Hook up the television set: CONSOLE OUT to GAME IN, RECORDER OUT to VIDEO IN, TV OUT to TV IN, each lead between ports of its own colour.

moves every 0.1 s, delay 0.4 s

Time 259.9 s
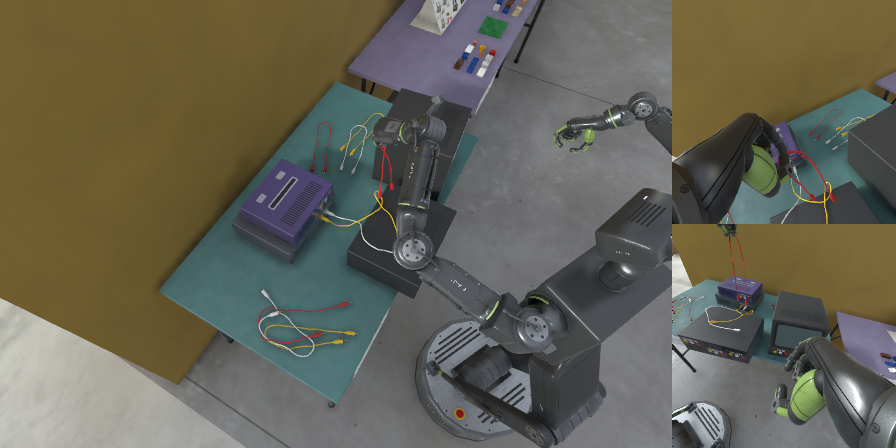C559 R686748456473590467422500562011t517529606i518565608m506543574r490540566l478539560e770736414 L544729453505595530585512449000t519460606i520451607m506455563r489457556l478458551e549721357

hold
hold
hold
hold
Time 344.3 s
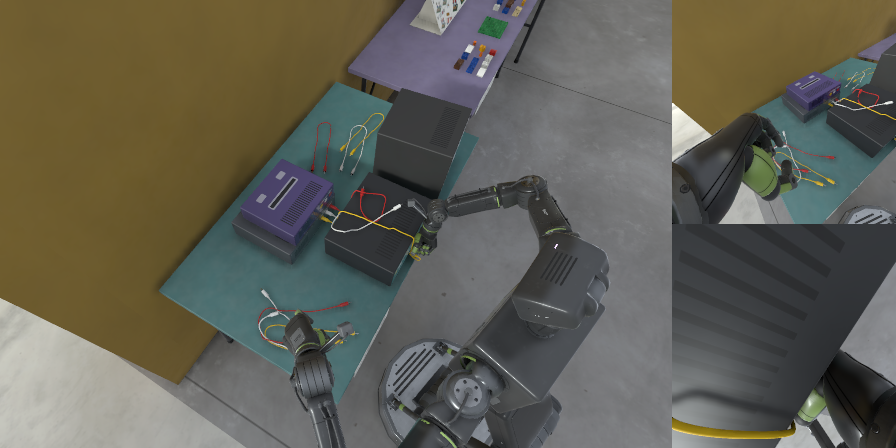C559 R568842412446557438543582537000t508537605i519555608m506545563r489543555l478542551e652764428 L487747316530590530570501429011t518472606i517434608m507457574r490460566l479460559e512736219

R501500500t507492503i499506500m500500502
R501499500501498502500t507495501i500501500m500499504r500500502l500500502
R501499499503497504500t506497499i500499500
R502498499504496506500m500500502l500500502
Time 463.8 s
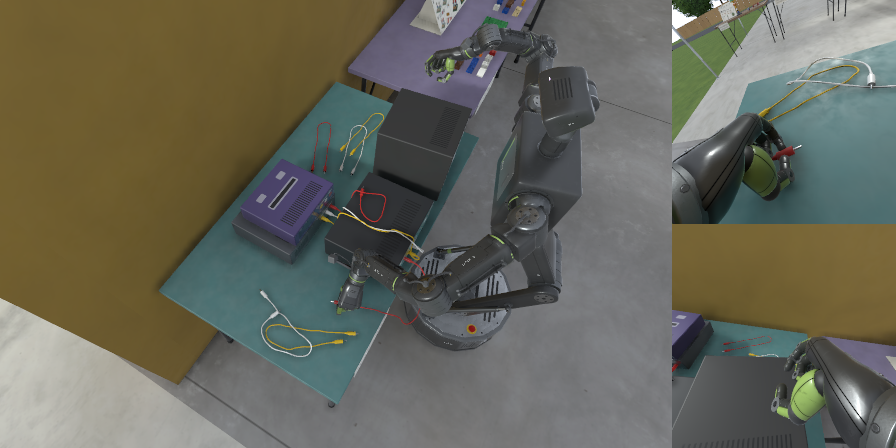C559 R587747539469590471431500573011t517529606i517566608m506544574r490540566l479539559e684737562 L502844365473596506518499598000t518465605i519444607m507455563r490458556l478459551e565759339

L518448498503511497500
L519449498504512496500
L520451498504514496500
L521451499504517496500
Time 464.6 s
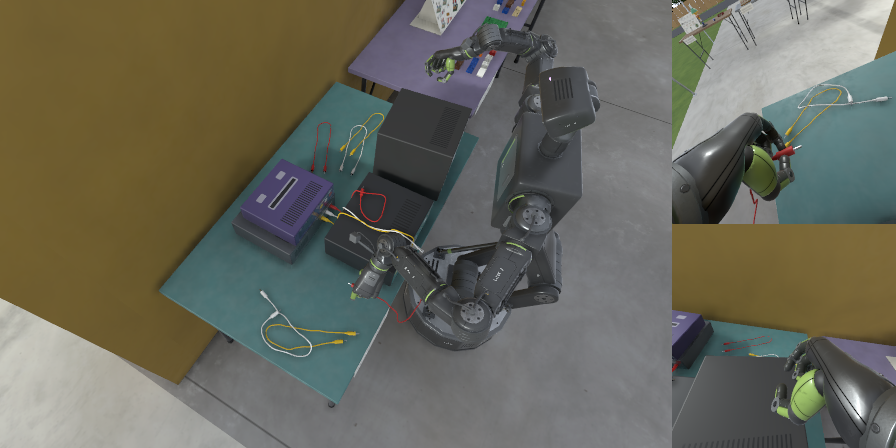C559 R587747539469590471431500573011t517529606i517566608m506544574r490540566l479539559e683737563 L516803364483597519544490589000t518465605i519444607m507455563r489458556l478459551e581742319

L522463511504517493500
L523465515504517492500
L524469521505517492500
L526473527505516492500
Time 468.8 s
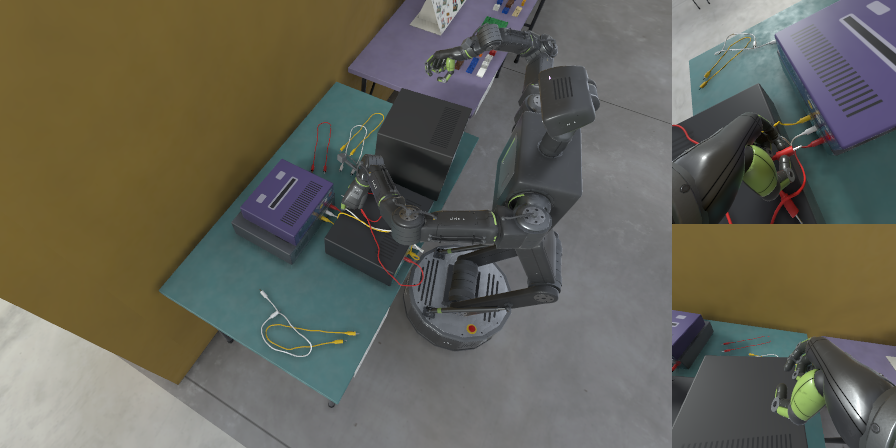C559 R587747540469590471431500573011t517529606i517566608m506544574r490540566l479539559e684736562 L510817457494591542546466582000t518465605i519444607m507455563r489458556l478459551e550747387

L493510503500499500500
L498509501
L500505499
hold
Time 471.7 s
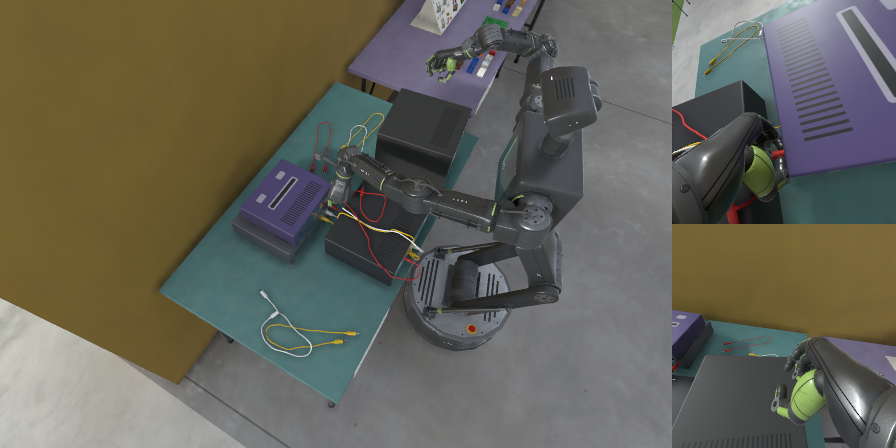C559 R588747539469590471431500573011t517529606i517566608m506544574r490540566l479539559e683736563 L496824465491593536526467591000t512464604i519443607m507455563r489458556l478459551e561755420

L501498499t502496498i501505498r500499500
L501498499t500501500i500499500r500501500
L501499499t500503501i500497500r500501500
Lt500505501i499496500
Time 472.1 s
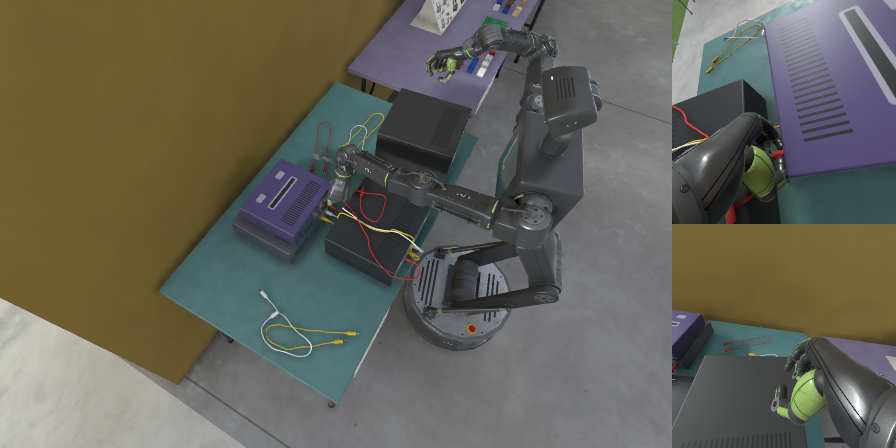C559 R588747539469590471431500573011t517529606i517566608m506544574r490540566l479539559e683736563 L496823466491593536524467591000t512464604i519444607m507455563r489458556l478459551e565755425

L502498498t503508501i499493500m500501505r500501504l500501504
L503494496t504506501i499494500m500501506l500501503
L504488493t505502501i500497500m500500506r500501507l501502505
L505482490m499500506l501500503
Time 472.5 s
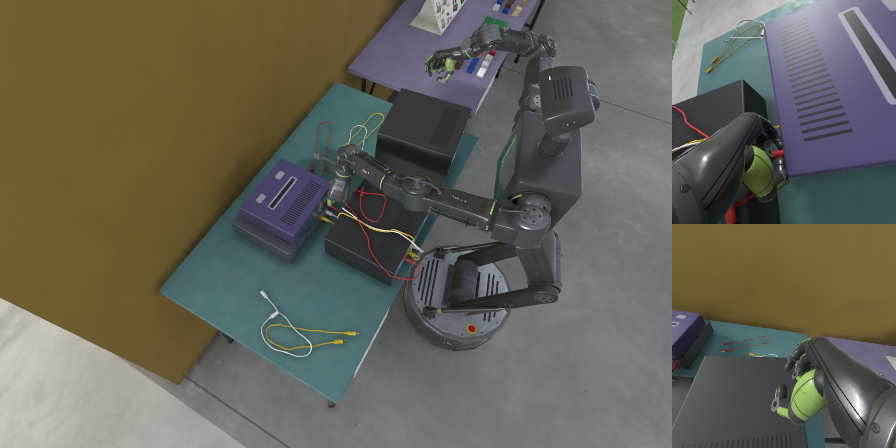C559 R587747540469590471431500573011t517529606i517566608m506544574r490540566l479539559e683736563 L496823466491593536524467591002t511465605i518441608m507455563r490458556l478459551e561754420

L506478489m499501505r500500504l500500503
L506476488500501500500m500501504l500500503
L505475488499502500500m500500502r500500502l500500502
L502469485498505501500
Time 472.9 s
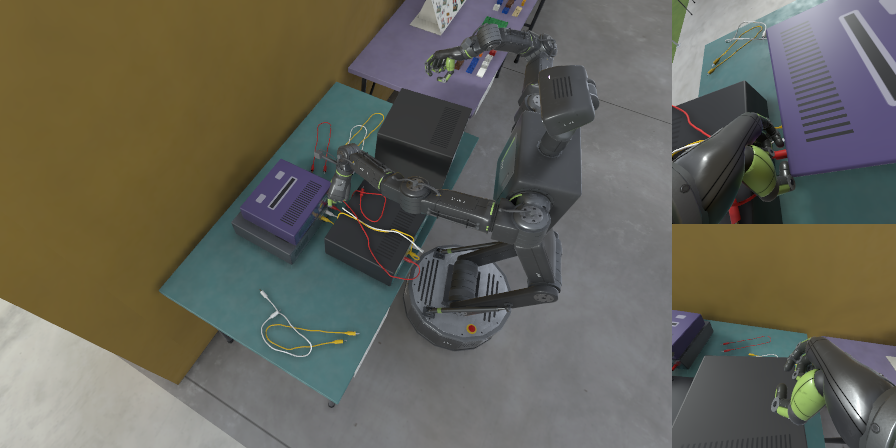C559 R587747540469590471431500573011t517529606i517566608m506544574r490540566l479539559e684736563 L497821465491593536524467591012t516472606i518434608m507456569r490460562l478461555e557752413

L500464481497507502500l501500501
L497463475496509503500
L493467471495510504500
L490477465495511504500l500501500
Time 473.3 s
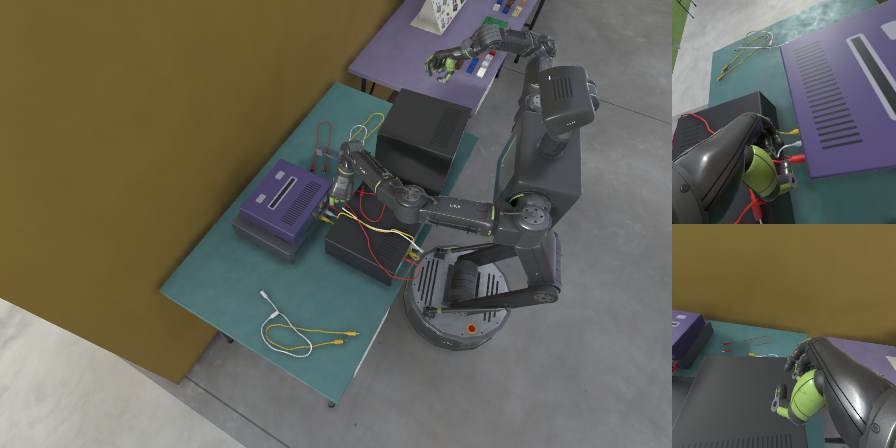C559 R587747540469590471431500573011t517529606i517566608m506544574r490540566l479539559e684736562 L498812460491593535525468591011t517471606i518435608m506457574r490459565l478460558e553747405

L489486461495512504500
L490492463496510504500
L492496469497508504500
L496498482498505502500e501497485
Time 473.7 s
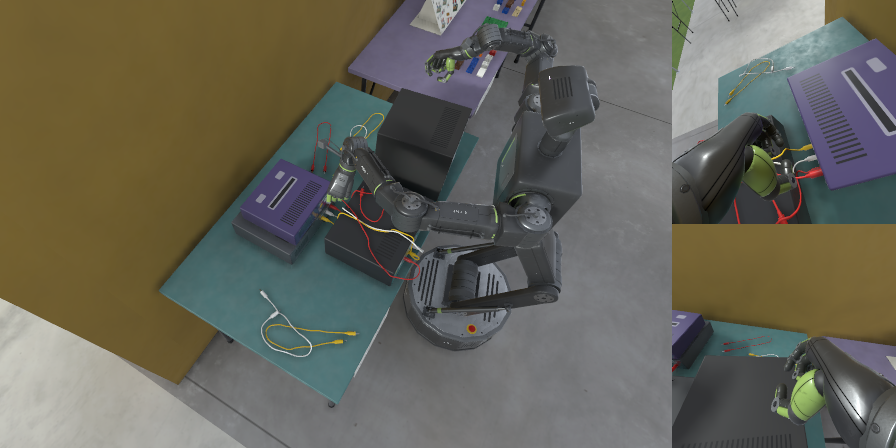C559 R587747540469590471431500573011t517529606i517566608m506544574r490540566l479539559e684736562 L496796449490595530540476588011t517471606i518435608m506457574r490460566l479460559e550738388

Le501496496
L501499500
hold
B501501500
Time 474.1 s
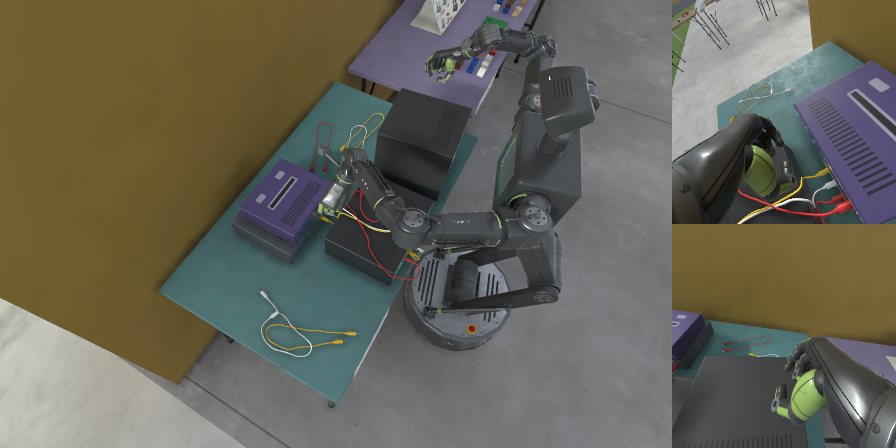C559 R587747539469590471431500573011t517529606i517566608m506544574r490540566l479539559e684737562 L491793434489596526554484583011t517471606i518435608m506457574r490460566l478461559e550736376

B505506500
B512515500
B521526500
B529536500
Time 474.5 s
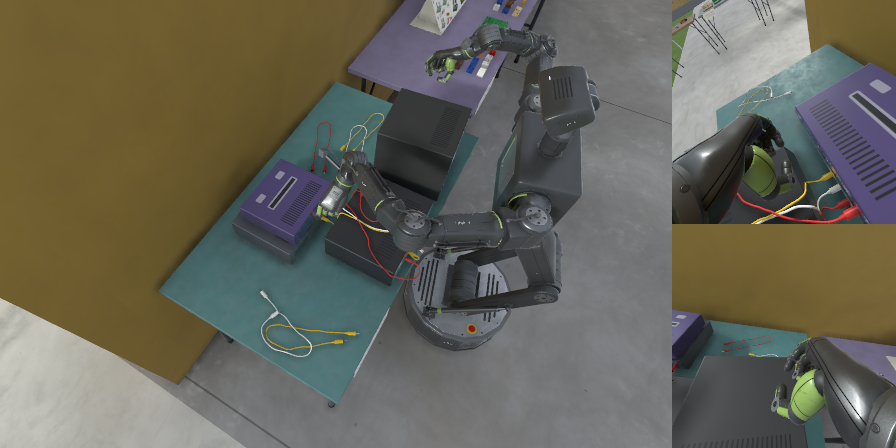C559 R587748540469590471431500573011t517529606i517566608m506544574r490540566l479539559e684737562 L491793434489596526554484583011t517471606i518435608m506457574r490460566l478461559e549736376

B534542500
B537545500
B539547500
B537545500
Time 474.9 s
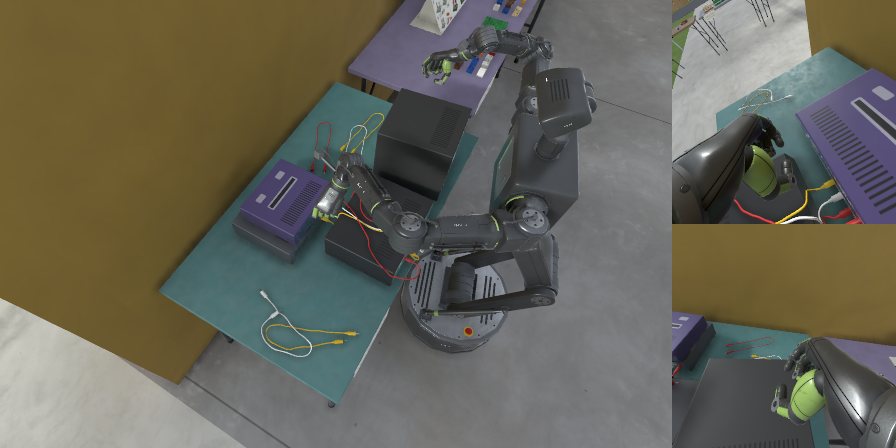C559 R582747536468590470431500573011t517529606i517566608m506544574r490540566l479539559e676736558 L486792430489596525554485583011t517471606i518435608m506457574r490460566l478461559e543736372

B532540500
B526533500
B519523500
B510512500
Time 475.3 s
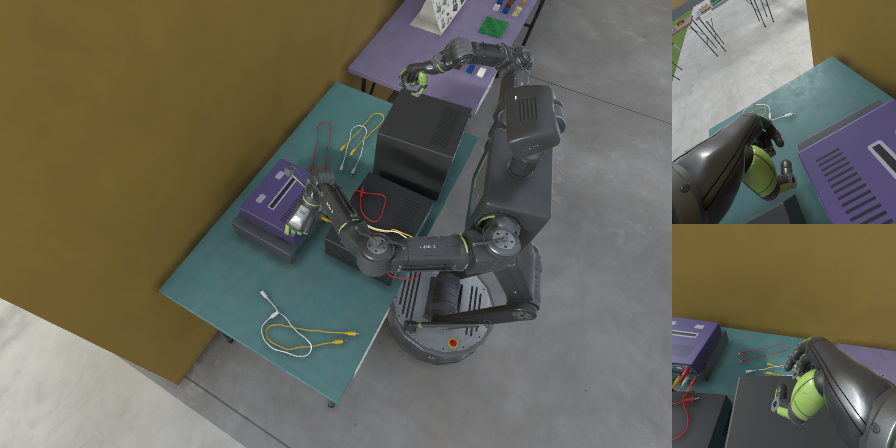C559 R556747519469591471431500573011t517529606i517566608m506544574r490540566l479539559e651736540 L460793413490596526554484583011t517471606i518435608m506457574r490460566l478461559e517736354

hold
hold
hold
L499500498
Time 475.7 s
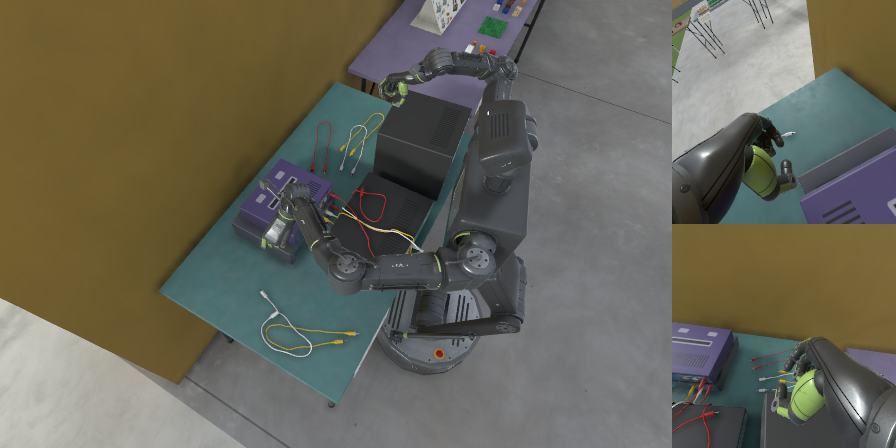C559 R543747509469591471431500573011t517529606i517566608m506544574r490540566l479539559e641737532 L447794403490596526554483583011t517471606i518435608m506457574r490460566l478461559e506735346

hold
hold
hold
hold
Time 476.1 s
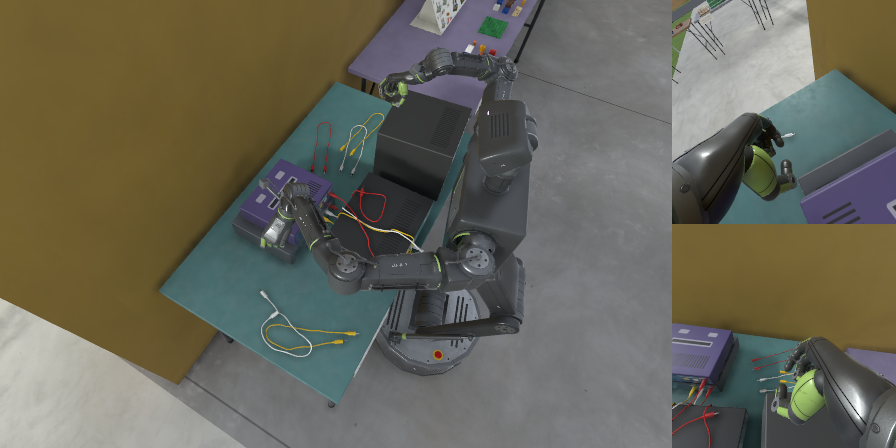C559 R544747510469590471431500573011t517529606i517566608m506544574r490540566l479539559e641737532 L448792404489596526554484583011t517471606i518435608m506457574r490460566l478461559e506736346

hold
hold
L497501486499503501500
L493504473498506503500
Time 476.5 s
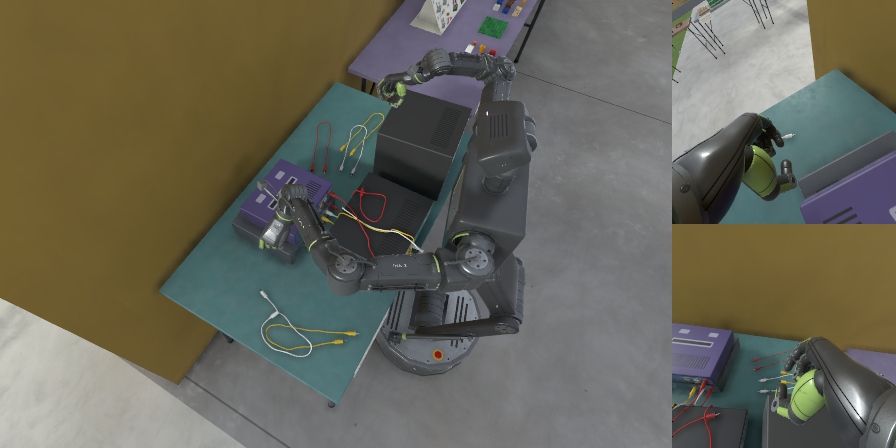C559 R543747509469590471431500573011t517529606i517566608m506544574r490540566l479539559e640736532 L447793404490596526554484583011t517471606i518435608m506457574r490460566l478461559e506736346

L491511462497508505500
L491519458497509505500
L492530462497509504500e507510471
L493538470498508504500
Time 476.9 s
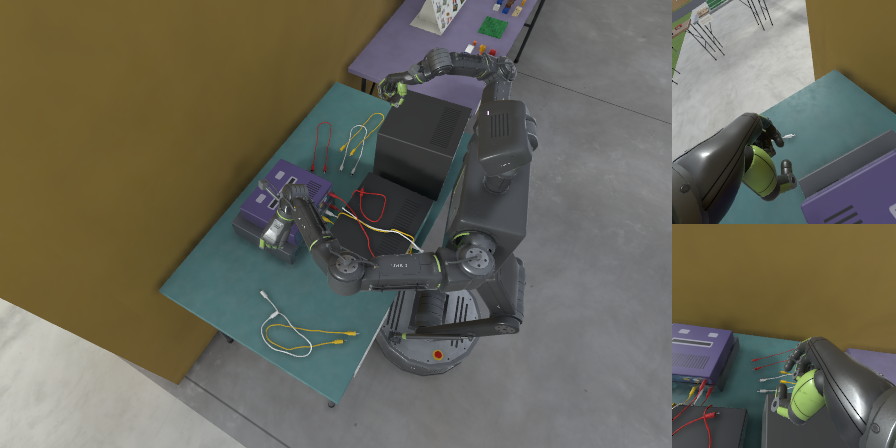C559 R543748510469590471431500573011t517529606i517566608m506544574r490540566l479539559e640736532 L447793402489596525556485582011t517471606i518435608m506457574r490460566l478461559e506736344

L495543478498505504500
L497546484499504503500
L498548487499503502500
L498548488499502502500e502523504
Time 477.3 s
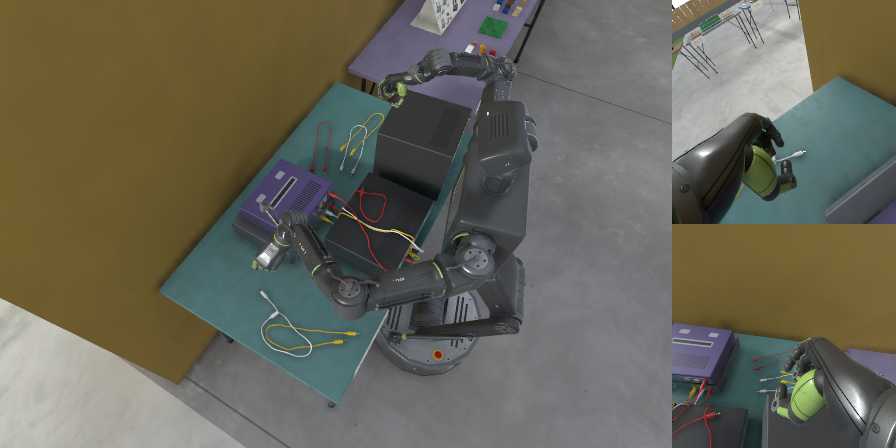C559 R543747509469590471431500573011t517529606i517566608m506544574r490540566l479539559e640737532 L442804384486597522568493573011t517471606i518435608m506457574r490460566l478461559e509741328

L499545490500502503500e502520505
L499541491500502502500e502520507
L500535493499502501500e502519508
L500525496e501515508
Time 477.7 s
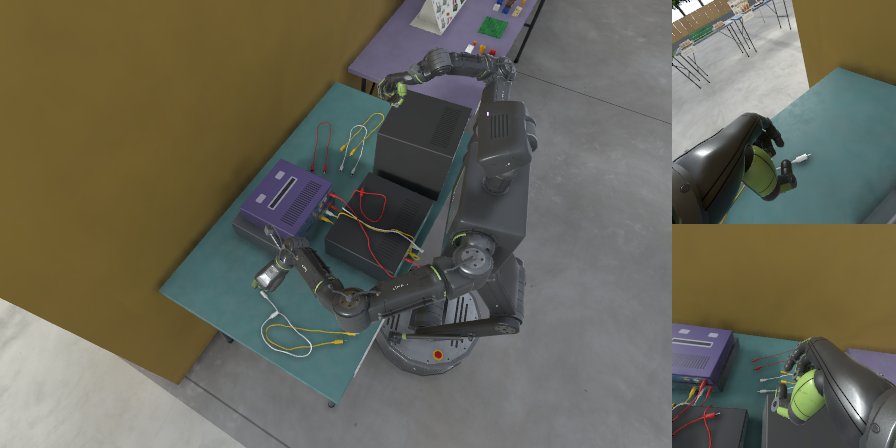C559 R543747510469590471431500573011t517529606i517566608m506544574r490540566l479539559e640737532 L440825377484597521572497569011t517471606i518435608m506457574r490460566l478461559e510752328

L501514498500500501500
hold
hold
hold
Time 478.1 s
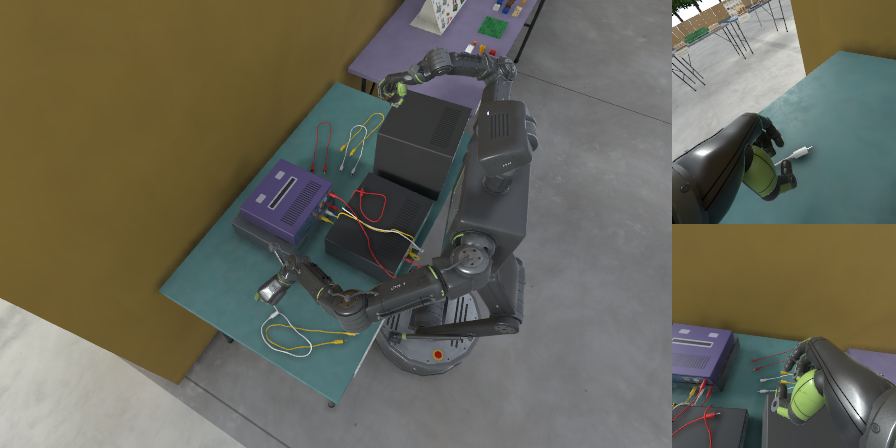C559 R543747510469590471431500573011t517529606i517566608m506544574r490540566l479539559e640736532 L439841374483596521574499567011t517471606i518435608m506457574r490460566l478461559e511758330

hold
L493503502
L486507504
L488511504
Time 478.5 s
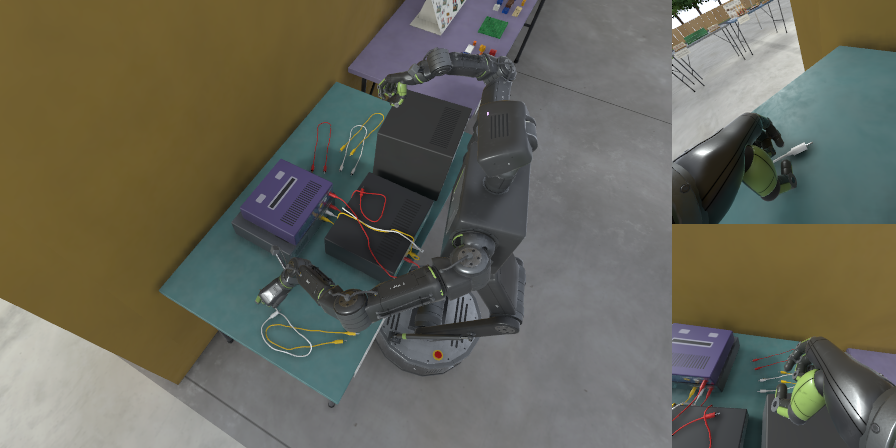C559 R543747510469590471431500573011t517529606i517566608m506544574r490540566l479539559e640737532 L439845374482596520575500567011t517471606i518435608m506457574r490460566l478461559e511760331

L493512502
L497511501
L500509499
L501507499
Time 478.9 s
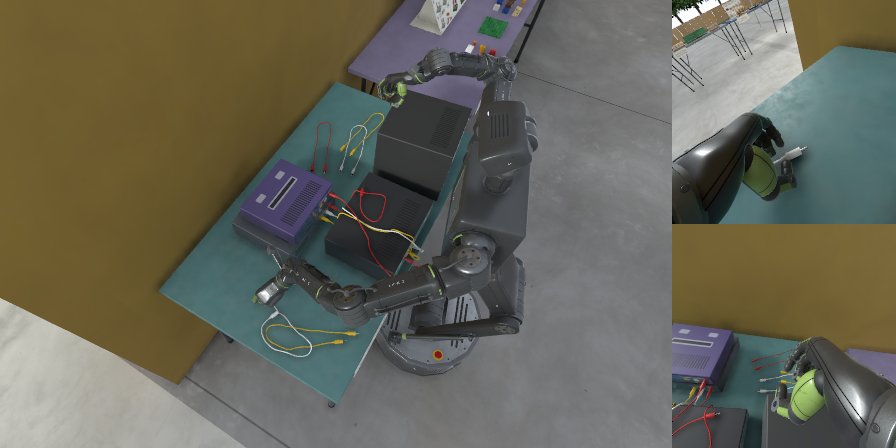C559 R543747510469590471431500573011t517529606i517566608m506544574r490540566l479539559e640737532 L435847375482596521575500567011t517471606i518435608m506457574r490460566l478461559e511762334

L500505499
hold
L501500499
hold
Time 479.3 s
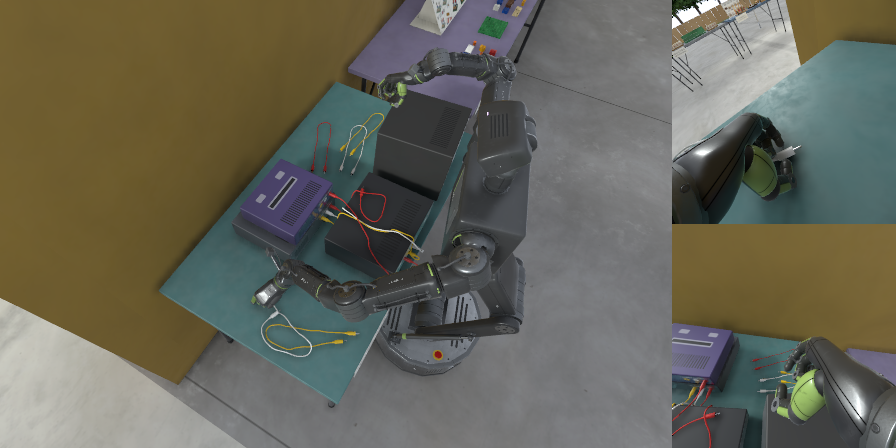C559 R543747510469590471431500573011t517529606i517566608m506544574r490540566l479539559e640737532 L434852376482596521575500567011t517471606i518435608m506457574r490460566l478461559e511766339

hold
L501498499
L502497499t500496500i500505500
L501497499
Lt500496500i500505500
Li500505500
